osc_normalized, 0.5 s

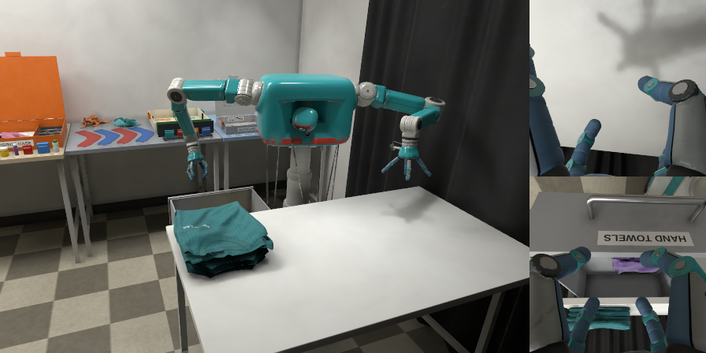R -92 -502 836, 55 16 -82, 38 83 42, 70, tips 0 -45 123, 39 0 123, 0 39 123, -39 0 123. L 363 371 1003, 13 2 -99, -91 39 -11, 60, tips 0 37 123, 96 0 109, 0 -37 123, -90 0 114. Base. Camera 1773 -472 1615, -91 15 -39, 15 99 3

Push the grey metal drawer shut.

[-0.199, 0.088, -0.198, 0.015, -0.119, -0.064, -0.07, 0.000, 0.019, 0.000, 0.012, 0.000, 0.004, 0.000, 0.013, 0.001, -0.009, 0.000, 0.001, 0.000, 0.000, 0.000, 0.000, 0.000, 0.000, 0.04, 0.000, 0.000, 0.000, 0.000, 0.000, 0.000, 0.000, 0.000, 0.000, 0.000, 0.000, 0.000, 0.000, 0.000, 0.000]
